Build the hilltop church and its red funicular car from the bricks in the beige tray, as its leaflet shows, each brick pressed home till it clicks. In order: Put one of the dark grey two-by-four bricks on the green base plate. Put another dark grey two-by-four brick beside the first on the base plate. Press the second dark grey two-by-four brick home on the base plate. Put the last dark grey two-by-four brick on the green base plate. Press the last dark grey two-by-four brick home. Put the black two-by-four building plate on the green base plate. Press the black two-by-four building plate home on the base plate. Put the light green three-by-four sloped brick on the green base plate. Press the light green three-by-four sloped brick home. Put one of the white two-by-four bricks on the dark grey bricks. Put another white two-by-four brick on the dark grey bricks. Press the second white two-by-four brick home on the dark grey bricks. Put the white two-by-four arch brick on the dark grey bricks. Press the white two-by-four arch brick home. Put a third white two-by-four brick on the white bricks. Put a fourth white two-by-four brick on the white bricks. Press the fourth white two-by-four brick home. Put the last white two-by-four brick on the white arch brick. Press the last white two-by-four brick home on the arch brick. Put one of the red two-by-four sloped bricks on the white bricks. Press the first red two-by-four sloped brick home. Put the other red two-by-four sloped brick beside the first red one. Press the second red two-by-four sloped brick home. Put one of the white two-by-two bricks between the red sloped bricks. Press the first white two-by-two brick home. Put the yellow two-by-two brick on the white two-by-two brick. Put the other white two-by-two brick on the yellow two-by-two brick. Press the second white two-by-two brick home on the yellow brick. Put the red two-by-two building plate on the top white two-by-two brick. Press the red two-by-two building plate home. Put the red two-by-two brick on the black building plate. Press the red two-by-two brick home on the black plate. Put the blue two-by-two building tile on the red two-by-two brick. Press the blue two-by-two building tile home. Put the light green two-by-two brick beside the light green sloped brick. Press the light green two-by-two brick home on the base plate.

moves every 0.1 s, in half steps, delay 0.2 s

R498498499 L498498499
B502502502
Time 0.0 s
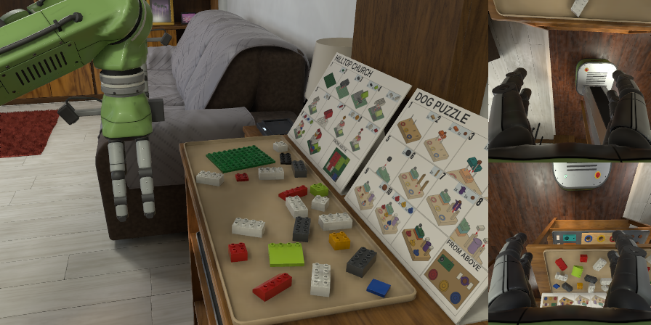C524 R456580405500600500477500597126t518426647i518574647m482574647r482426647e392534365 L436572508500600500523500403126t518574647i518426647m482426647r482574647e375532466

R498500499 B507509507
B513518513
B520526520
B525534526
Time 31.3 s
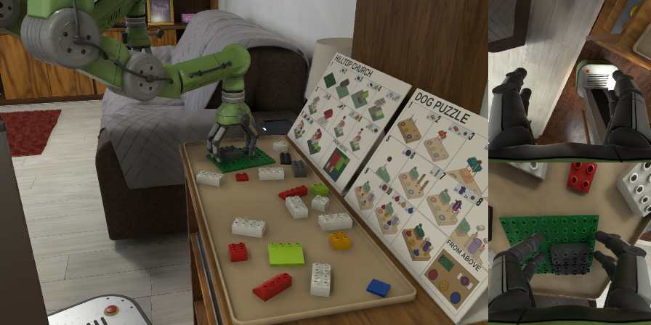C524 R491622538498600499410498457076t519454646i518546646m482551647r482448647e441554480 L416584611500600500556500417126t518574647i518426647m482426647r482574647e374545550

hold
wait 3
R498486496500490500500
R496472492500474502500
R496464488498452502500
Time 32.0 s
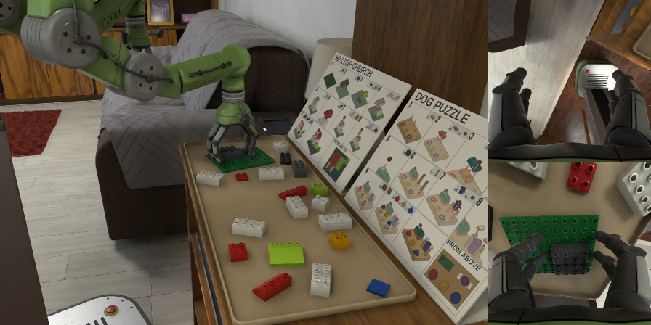C524 R491622538498600499410498456076t519454646i518546646m482548647r482452647e441554480 L416584611500600500556500417126t518574647i518426647m482426647r482574647e374545550

R496464482496434502500
R494478480496422504500
R494492480496418504500
R494500480494420502500
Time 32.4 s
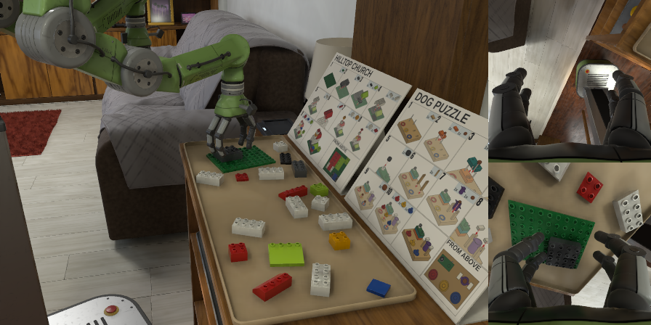C524 R490615535498600497435496424076t519454646i518546646m482548647r482452647e440550479 L416584611500600500556500417126t518574647i518426647m482426647r482574647e374545550

R494502482494426502500
R494504486496446502500
R496510490498466500500
R498514494500484500500
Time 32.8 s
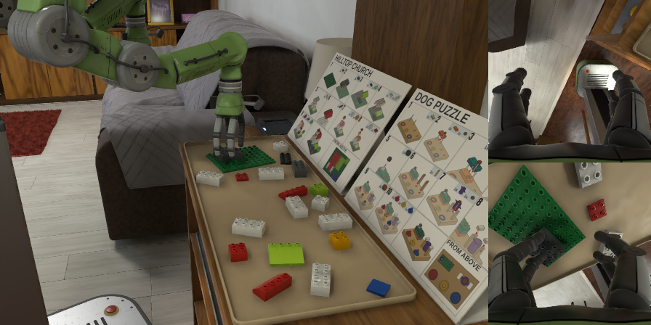C524 R489615531499600492487492401076t519454646i518546646m482548647r482452647e439548477 L416584611500600500556500417126t518574647i518426647m482426647r482574647e374545550

R498516498500496500500
R498524496
R498534492
R498544488
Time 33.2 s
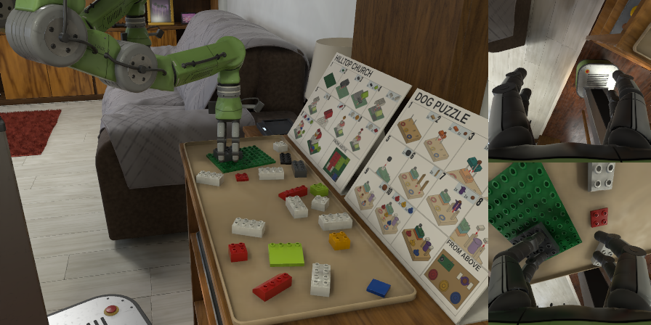C524 R489618531500600492498492400076t519454646i518546646m482548647r482453646e439549477 L416584610500600500556500417126t518574647i518426647m482426647r482574647e374545550

R498546488
R498546486r500500502
R498538488r500503503
R498510490r500506503
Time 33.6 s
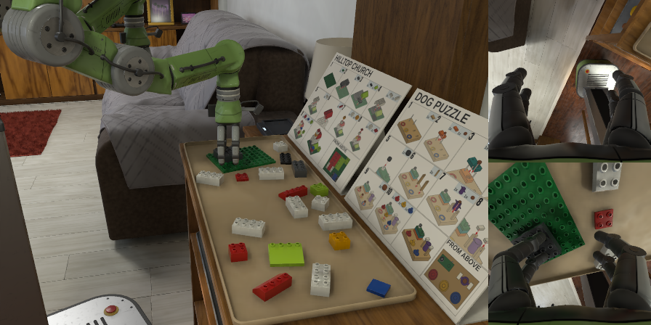C524 R489619531501600497498498400074t519456646i518546646m482548647r482454644e438551476 L415584610500600500556500417126t518574647i518426647m482426647r482574647e374545550

R498482496
R498480500r500499501
R498486500
R496494496r500495500
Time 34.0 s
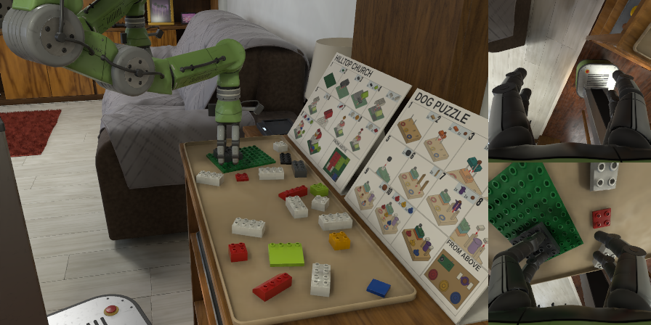C524 R489617531499600494498494400076t519454646i518546646m482548647r482458647e438549477 L416584611500600500556500417126t518574647i518426647m482426647r482574647e374545550

Rr500498500
hold
hold
hold
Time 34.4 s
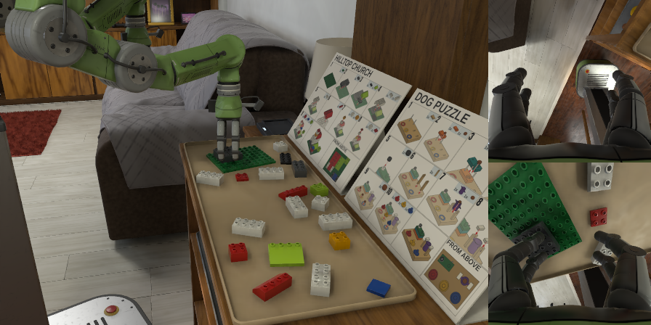C524 R488616530500600492497492400076t519454646i518546646m482548647r482453647e439549477 L416584610500600500556500417126t518574647i518426647m482426647r482574647e374545550

R502500498
R500500498
hold
hold
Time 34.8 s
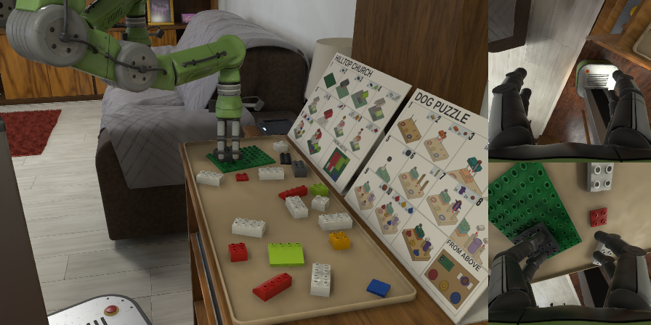C524 R489617530500600491497491400076t519454646i518546646m482548647r482452647e439549477 L416584611500600500556500417126t518574647i518426647m482426647r482574647e374545550

hold
R512494496500498496500m500498500r500502500
R528488494502498494500
R552484491504498488500r500501500
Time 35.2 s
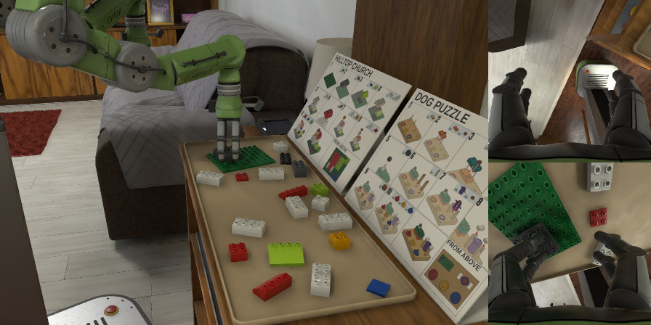C524 R490616530501600491498491400076t519454646i518546646m482548647r482453647e439549477 L416584611500600500556500417126t518574647i518426647m482426647r482574647e374545550

R574486489504498482500
R592492487504496478500
R604498485506494476500
R608502485506494474500
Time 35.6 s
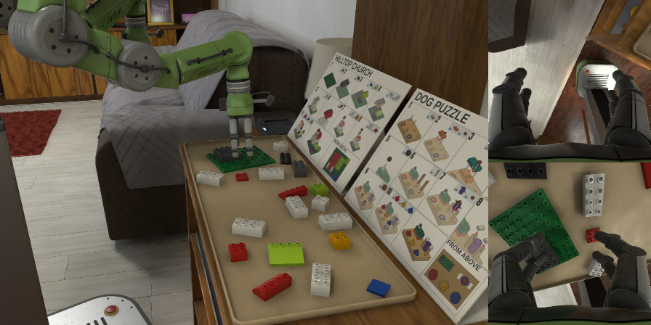C524 R506614528513599494499494400076t519454646i518546646m482546647r482454647e443549478 L416584611500600500556500417126t518574647i518426647m482426647r482574647e374545550

R606506485506496474500
R598514485506496476500
R584522487506496478500
R560520491506498484500
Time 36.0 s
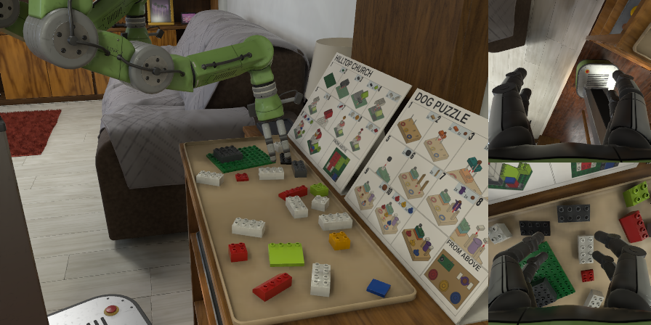C524 R527615525528596498501497400076t519454646i518546646m482546647r482454647e450550479 L416584611500600500556500417126t518574647i518426647m482426647r482574647e374545550

R534514494504498490500
R514506496502498494500
hold
R498500498500500498500
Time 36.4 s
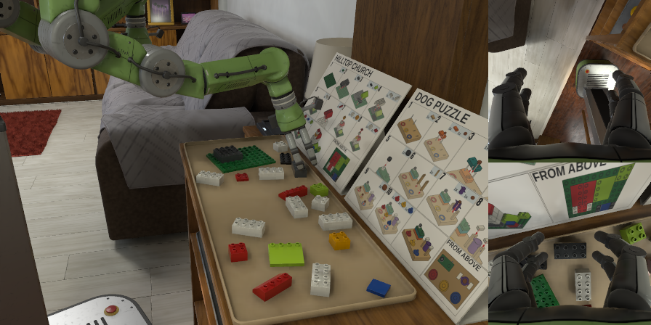C524 R539619524536593501503500400076t519454646i518546646m482546647r482454647e453552479 L416584610500600500556500417126t518574647i518426647m482426647r482574647e374545550

hold
hold
R498508500
R498516500
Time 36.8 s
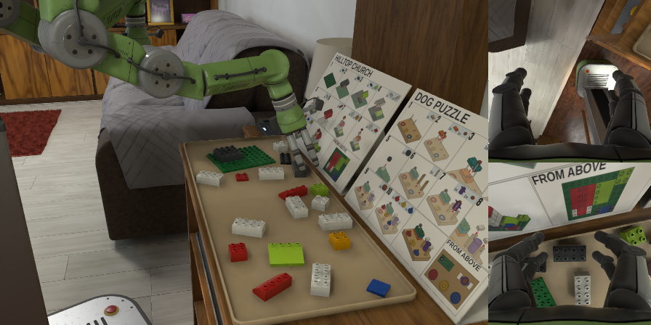C524 R539619524537593501503500400076t519454646i518546646m482546647r482454647e452552479 L416584610500600500556500417126t518574647i518426647m482426647r482574647e374545550

R498516498
R500512498
R500508498
R498504500
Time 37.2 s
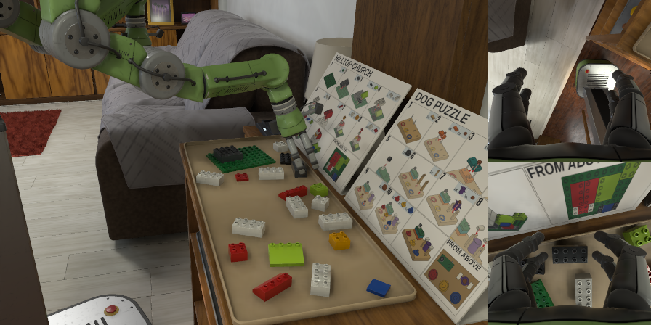C524 R539622524537593501503500400076t519454646i518546646m482546647r482454647e453553480 L416584611500600500556500417126t518574647i518426647m482426647r482574647e374545550

hold
hold
hold
hold
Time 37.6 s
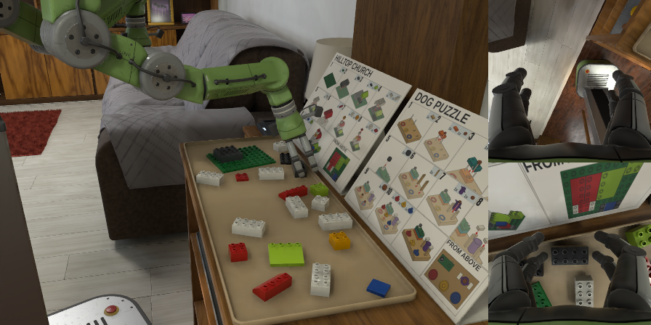C524 R539623524537593501503500400076t519454646i518546646m482546647r482454647e453553480 L416584610500600500556500417126t518574647i518426647m482426647r482574647e374545550

hold
R498498498
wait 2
Rm500491500r500509500
Rm500490500r500510500
hold
Rm500496500
Rm500495500r500505499
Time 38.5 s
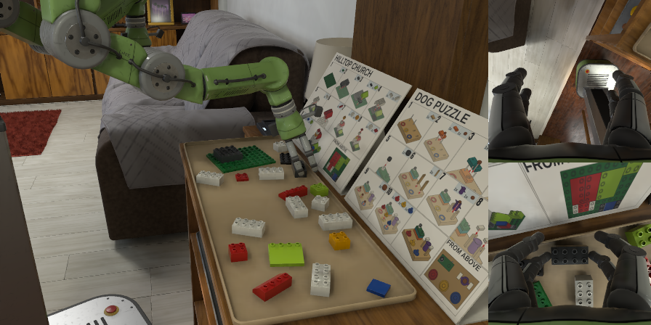C524 R539623524537593501503500400076t519454646i518546646m482538647r482462647e453553479 L416584610500600500556500417126t518574647i518426647m482426647r482574647e374545550

Rm500493499r500507499
Rm500491499r500509498
Rm500489499r500510498
Rm500488498r500511498
Rm500486498r500512498
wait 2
R496484500500502498500
R490468500500506498500
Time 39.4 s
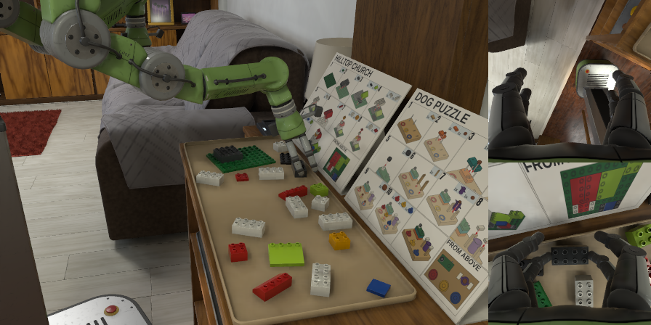C524 R539623524537593501503500400076t519454646i518546646m482538647r482463646e453553479 L416584610500600500556500417126t518574647i518426647m482426647r482574647e374545550

R470456502500522500500
R444452509500542502500
R416466513498562502500
R396484517498578502500
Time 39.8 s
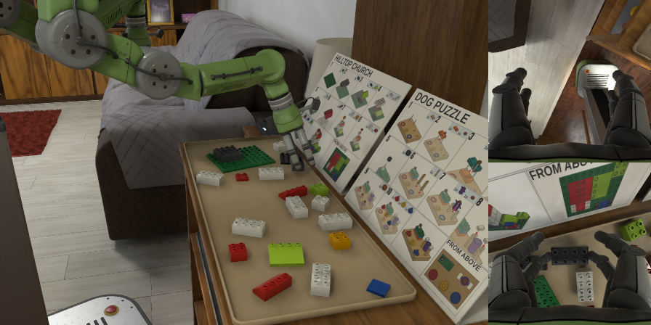C524 R534616524538593497491500400076t519454646i518546646m482538647r482463646e449552479 L416584610500600500556500417126t518574647i518426647m482426647r482574647e374545550

R388496519498586502500
R388502519498588502500
R398514517500580502500
R412524511500568502500
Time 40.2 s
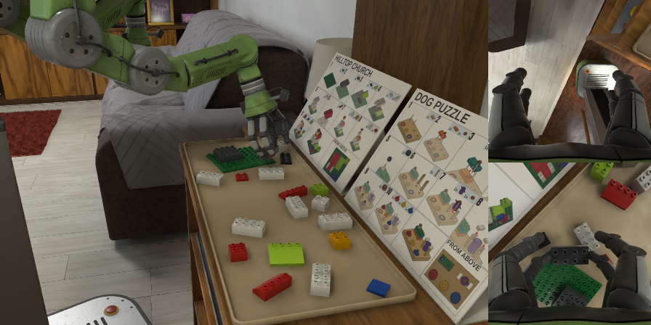C524 R512612528529593477438500422076t519454646i518546646m482537647r482463646e443551484 L416584611500600500556500417126t518574647i518426647m482426647r482574647e374545550

R440528507498548504500
R466528502500526504500
R486518500500510502500
hold
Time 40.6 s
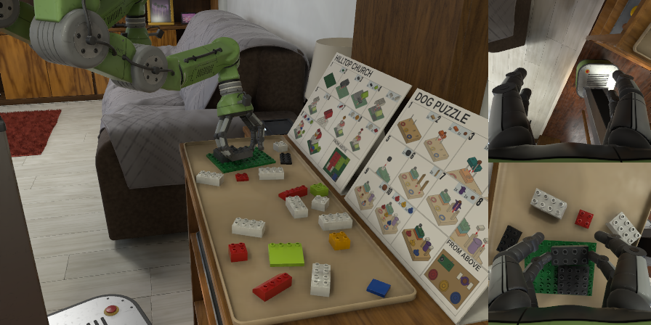C524 R496618530516593466410499455076t519454646i518546646m482537647r482463646e443552488 L416584611500600500556500417126t518574647i518426647m482426647r482574647e374545550

hold
hold
R496502500
R494504502500502500500
R496504504
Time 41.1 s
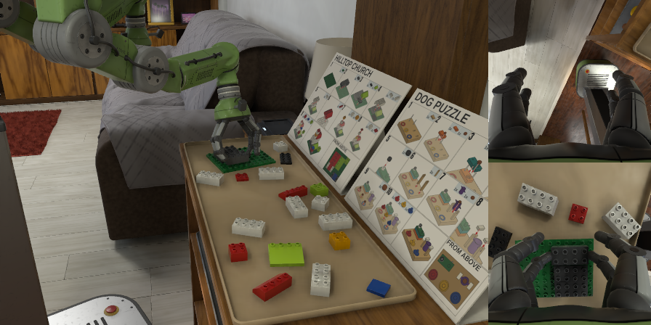C524 R494619530515593466409499458076t519454646i518546646m482537647r482463646e443552488 L416584611500600500556500417126t518574647i518426647m482426647r482574647e374545550

R498504502
R498502500
R498502498
R498504498
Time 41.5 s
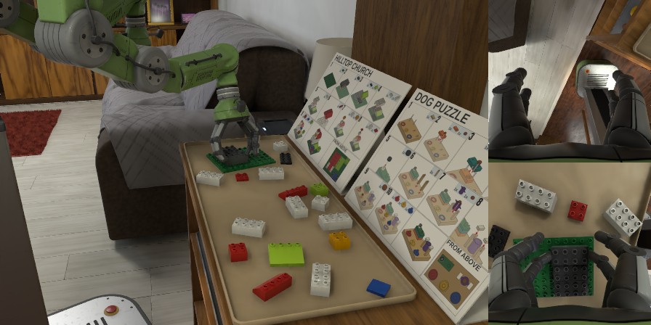C524 R494621531514593466409498458076t519454646i518546646m482537647r482463646e443553489 L416584611500600500556500417126t518574647i518426647m482426647r482574647e374545550

R498504498
hold
hold
Rm500515500r500486500
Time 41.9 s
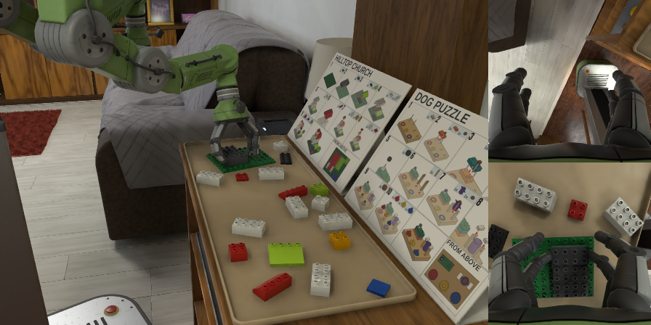C524 R494621531514593466409499458076t519454646i518546646m482537647r482463646e443553489 L416584611500600500556500417126t518574647i518426647m482426647r482574647e374545550

Rr500485500
Rm500515500r500485500
Rm500506499r500494499
Rm500498500r500501500
Rm500496500r500504500
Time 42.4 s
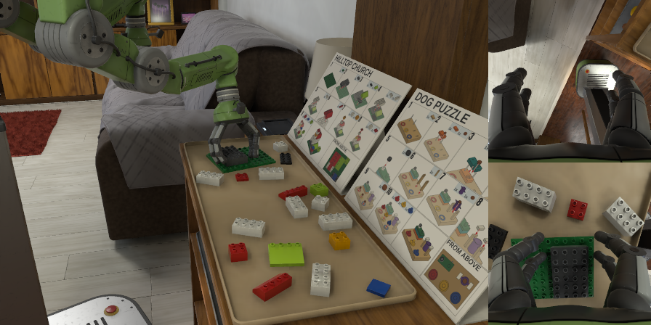C524 R494621531514593466409498458076t519454646i518546646m482552647r482448646e443553489 L416584611500600500556500417126t518574647i518426647m482426647r482574647e374545550

Rm500496500
hold
hold
R496492502502510502500
R492486506508526504500
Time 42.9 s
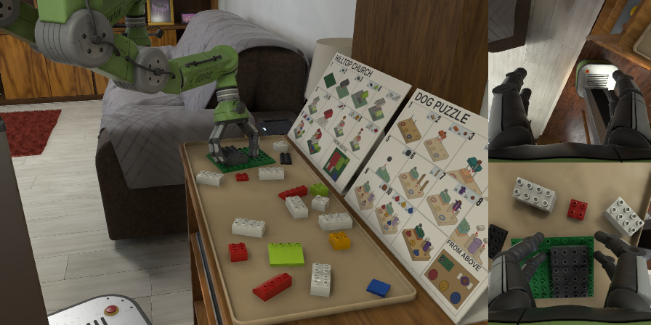C524 R494621531514593466409499458076t519454646i518546646m482548647r482451646e443553489 L416584611500600500556500417126t518574647i518426647m482426647r482574647e374545550

R486476512516548508500
R480470518522568510500
R476474522526578506500
R474484520528582504500
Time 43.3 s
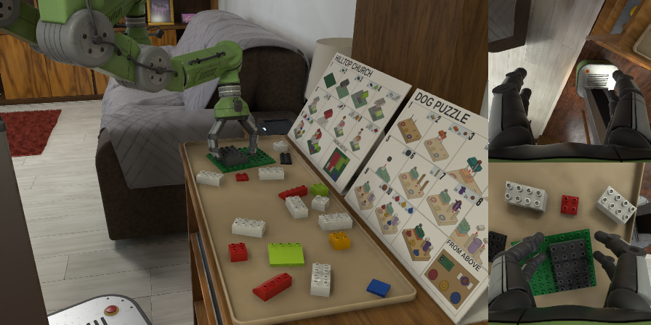C524 R490617535499597474400497491076t519454646i518546646m482548646r482451646e445552489 L416584611500600500556500417126t518574647i518426647m482426647r482574647e374545550

R472494520530582500500
R474500518528576496500
R480504512520556496500
R486508508512534498500
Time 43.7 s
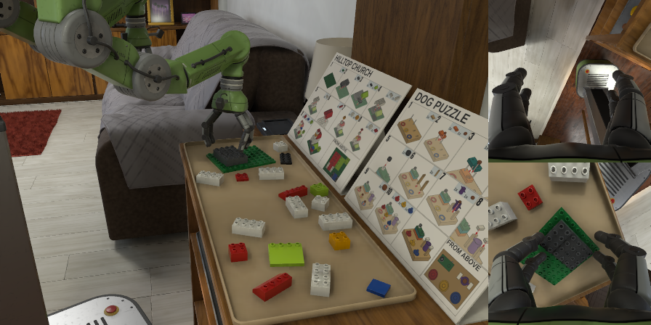C524 R485615540491600499413493549076t519454646i518546646m482548646r482451646e441559481 L416584611500600500556500417126t518574647i518426647m482426647r482574647e374545550

R494512504506516498500
R498516500
R498524500500500500500
R494534500r500501501
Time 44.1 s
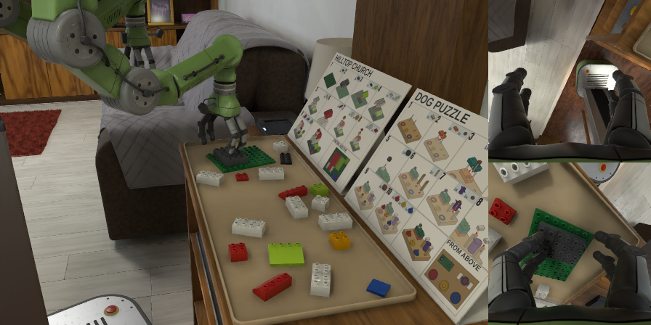C524 R483617542493600505422491562076t519454646i518546646m482548646r482452646e439562478 L416584611500600500556500417126t518574647i518426647m482426647r482574647e374545550

R492542500r500502501
R492546500r500504503
R494548498r500506503
R496540496r500506503
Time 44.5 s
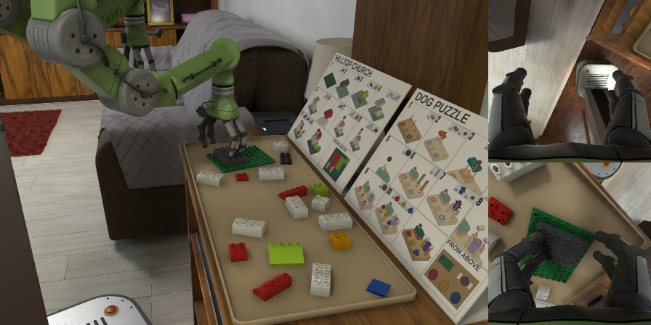C524 R483619543498600505423495563078t519452646i518546646m482548646r482450645e439562479 L415584610500600500556500417126t518574647i518426647m482426647r482574647e374545550

R500512492
R504484490
R502480492r500504501
hold
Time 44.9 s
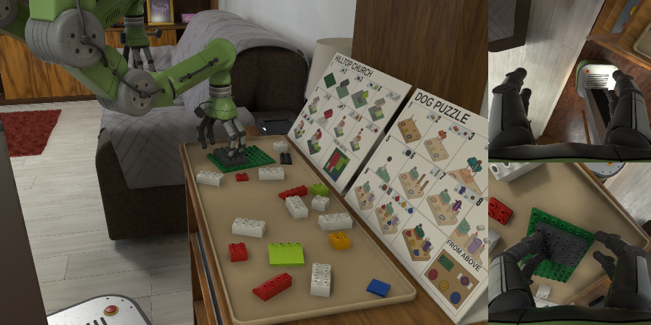C524 R483618542496600504422495562076t519454646i518546646m482548646r482453647e438562479 L416584611500600500556500417126t518574647i518426647m482426647r482574647e374545550

Rr500499499
Rr500498499
hold
hold
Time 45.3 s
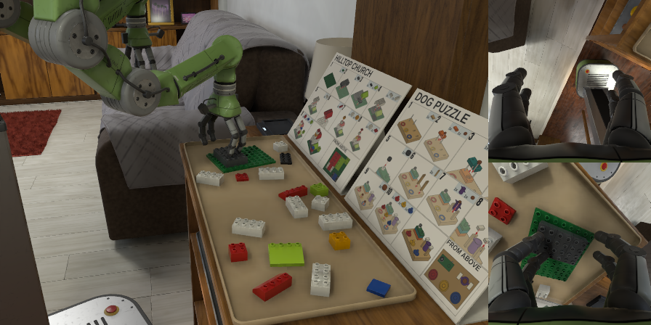C524 R483616542494600505422492562076t519454646i518546646m482548646r482454647e439562479 L416584610500600500556500417126t518574647i518426647m482426647r482574647e374545550

R502500500
R502500500
R500500498
hold
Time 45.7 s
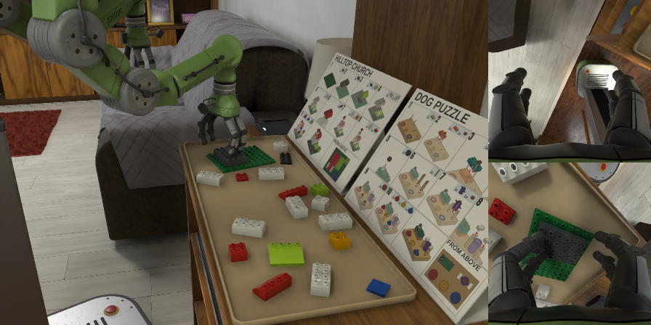C524 R483617542493600505422491562076t519454646i518546646m482548646r482453647e439561479 L416584611500600500556500417126t518574647i518426647m482426647r482574647e374545550

hold
hold
R500500500498500496500
R500500500494500492500
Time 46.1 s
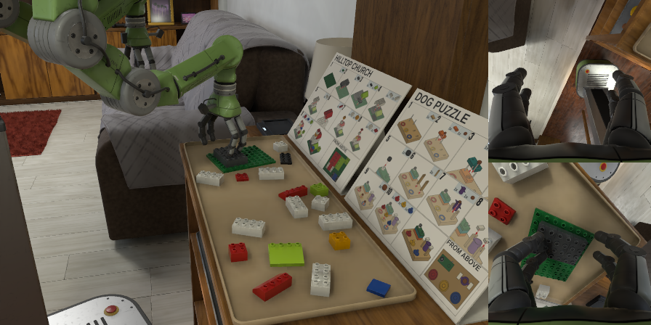C524 R483617542493600505422491562076t519454646i518546646m482548646r482453647e439562479 L416584610500600500556500417126t518574647i518426647m482426647r482574647e374545550

R498498500494500490500
R498498498494500492500
R498498498496500496500
hold
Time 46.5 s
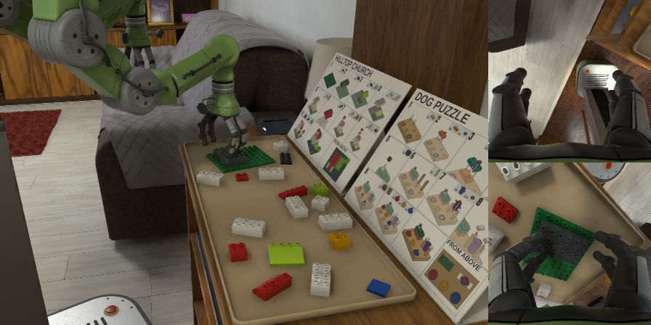C524 R483617542499600501422498562076t519454646i518546646m482548646r482453647e438561479 L416584611500600500556500417126t518574647i518426647m482426647r482574647e374545550

hold
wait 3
R498500496
hold
R498498498
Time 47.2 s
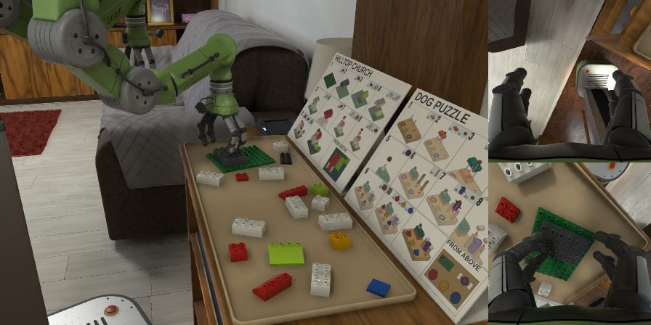C524 R483617542500600500422500562076t519454646i518546646m482548646r482453647e438561480 L416584611500600500556500417126t518574647i518426647m482426647r482574647e374545550

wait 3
Rt500496501i500504501m500504501r500496501
Rt500487502i500513502m500512502r500487502
Rt500479501i500521501m500520501r500479501
Rt500481500i500522499m500520499r500479499
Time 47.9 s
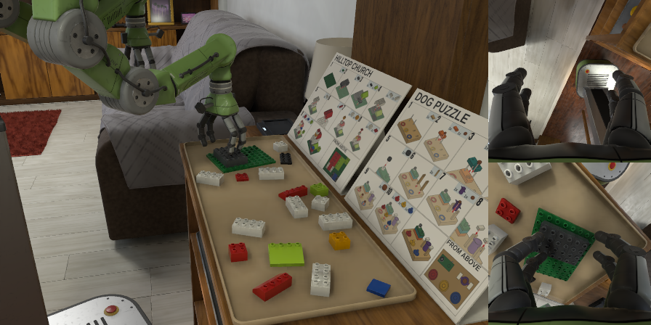C524 R483617542500600500422500562082t519451647i518549647m482551647r482450647e438561479 L416584611500600500556500417126t518574647i518426647m482426647r482574647e374545550

Rt500487498i500515498m500513498
Rt500493499
hold
Ri500501500
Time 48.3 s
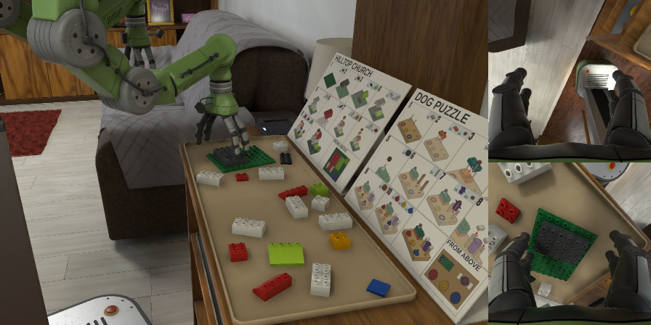C524 R483617542500600500422500562126t519428647i518572647m482572647r482427647e438561479 L416584611500600500556500417126t518574647i518426647m482426647r482574647e374545550

R500498498t500506500i500497500m500497500r500503500
R504494496500498498500t500512500i500491500m500491500r500508500
R512488494500494498500t500511500i500488500m500488500r500511500
R526486490500490498500t500509500i500489500m500489500r500511500
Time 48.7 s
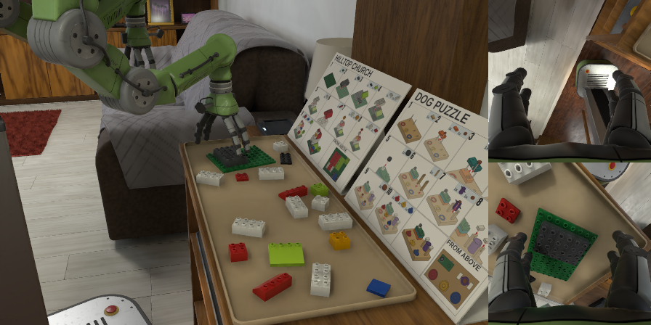C524 R483616542500600500421500562125t519430647i518571647m482571647r482428647e438561479 L416584611500600500556500417126t518574647i518426647m482426647r482574647e374545550

R538486486500484496500t500506500i500489500m500489500r500510500
R552490481502478494500t500505500i500488500m500489500r500510500
R564496477502474494500t500505499i500489500m500489500r500510499
R572500475502472494500t500506500i500490500m500490500r500510500
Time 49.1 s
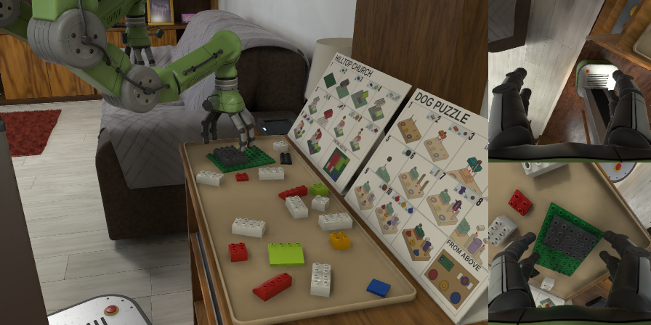C524 R490614539502600500416502554098t519442647i518556647m482556647r482442647e441560480 L416584611500600500556500417126t518574647i518426647m482426647r482574647e374545550

R576500473502470492500t500507500i500495500m500495500r500504500
R576498473504468492500t500508500i500496500m500496500r500505500
R576498473504470492500t500499500i500498500m500498500r500502500
R572498475504472492500t500504500i500487499m500487499r500513499
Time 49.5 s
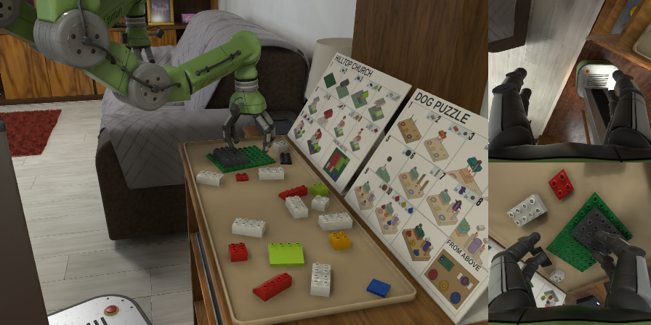C524 R507614534506600503406505534080t519450647i518546647m482546647r482452647e447559480 L416584611500600500556500417126t518574647i518426647m482426647r482574647e374545550

R568500477504472492500t500500499i500499500m500499500r500502500
R558506479504476494500t500505499
R544512484502482496500t500508499i500492499m500492499r500510499
R528512488502488496500t500502500i500503500m500503500r500498500
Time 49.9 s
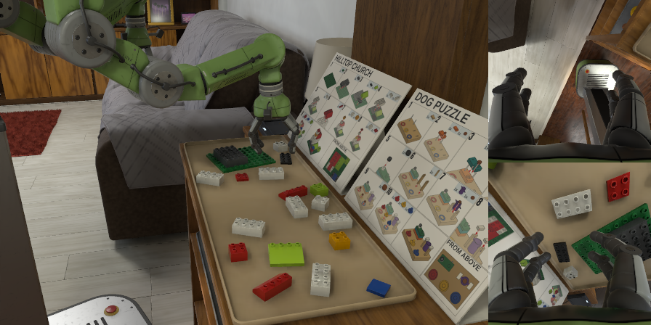C524 R523614529510599508401509512071t519453647i518540647m482540647r482459647e454557480 L416584611500600500556500417126t518574647i518426647m482426647r482574647e374545550

R516512492502494496500i500504500m500504500
R508506496
hold
R498498500500500500500r500499500
